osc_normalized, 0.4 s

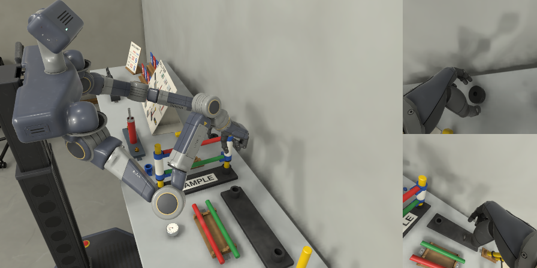R 541 -271 344, 0 0 -100, 100 -1 0, 17, tips 15 24 124, 15 70 125, 6 44 74, -10 40 66, -22 39 59. L 702 216 47, 0 0 -100, -87 -49 0, 66, tips 15 -7 124, 24 -87 125, 6 -87 125, -10 -40 66, -22 -39 60. Base. Camera 111 -999 1012, 32 75 -59, 93 -38 2

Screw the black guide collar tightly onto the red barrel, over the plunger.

[0.000, 0.000, 0.000, 0.000, 0.000, 0.000, 0.65, 0.000, 0.000, 0.000, 0.000, 0.000, 0.000, 0.000, 0.000, 0.000, 0.000, 0.000, 0.000, 0.000, 0.000, 0.000, 0.007, 0.008, -0.044, 0.001, 0.005, 0.000, -0.38, 0.000, 0.000, 0.000, 0.000, 0.000, 0.000, 0.000, 0.000, 0.000, 0.000, 0.000, 0.000, 0.000, 0.000, 0.000, 0.000, 0.000, 0.000]
